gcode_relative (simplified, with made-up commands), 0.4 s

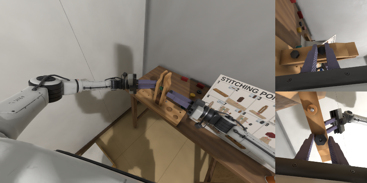R 536 -69 165, 48 88 -1, -80 44 41, 43. L 592 26 164, 27 -96 -1, -1 -1 100, 22. Base. Head 15 47. Camera 147 21 560, 66 18 -73, 26 -97 0

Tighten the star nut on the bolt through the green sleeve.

T1 G91 G1 X0.0 Y-0.2 Z0.7 A-29.3 B-42.3 C11.6 S43.1
T2 G91 G1 X0.0 Y0.0 Z0.0 A0.0 B0.0 C0.0 S0.1
